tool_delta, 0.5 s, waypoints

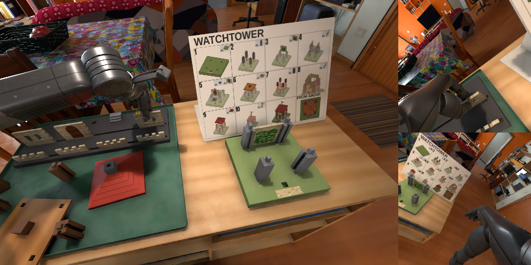R 471 114 101, 0 100 0, -5 0 100, 96, tips 15 -12 123, 21 106 124, 4 106 125, -13 107 122, -28 104 102. L -185 344 402, 0 100 0, 17 0 -99, 3, tips 15 -34 125, 23 -52 126, 7 -53 126, -10 -40 66, -21 -39 59. Base. Camera 421, -4 74 67, 100 6 0

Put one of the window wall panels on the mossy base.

R500500500500500501500 L500500486500500499497t502478492i498510495m499506495r500500494l501500495 B500500500
